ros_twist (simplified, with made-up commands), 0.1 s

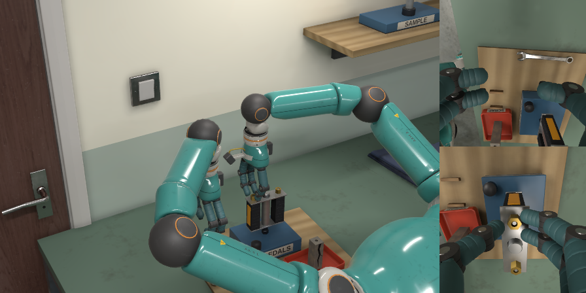R 487 33 1062, -1 1 -100, 97 -23 -1, 16, tips 0 -17 146, 12 16 146, -12 16 146. L 438 233 1082, 0 1 -100, 97 -26 0, 46, tips 0 32 129, 12 -31 131, -12 -31 131. Base. Camera -500 986 1962, 67 -57 -49, -65 -76 -1

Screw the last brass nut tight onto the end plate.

right_twist: {linear: {x: 0.001, y: -0.007, z: -0.002}, angular: {x: 0.00, y: 0.00, z: 2.10}}
right_gripper: {position: 0.016}
right_thumb: {thumb_x: 0.000, thumb_y: 0.000, thumb_z: 0.000}
right_index: {index_x: 0.000, index_y: 0.000, index_z: 0.000}
right_middle: {middle_x: 0.000, middle_y: 0.000, middle_z: 0.000}
left_twist: {linear: {x: 0.000, y: 0.000, z: 0.000}, angular: {x: 0.00, y: 0.00, z: 0.00}}
left_gripper: {position: 0.046}
left_thumb: {thumb_x: 0.000, thumb_y: 0.000, thumb_z: 0.000}
left_index: {index_x: 0.000, index_y: 0.000, index_z: 0.000}
left_middle: {middle_x: 0.000, middle_y: 0.000, middle_z: 0.000}
cmd_vel: {linear: {x: 0.000, y: 0.000}, angular: {z: 0.00}}
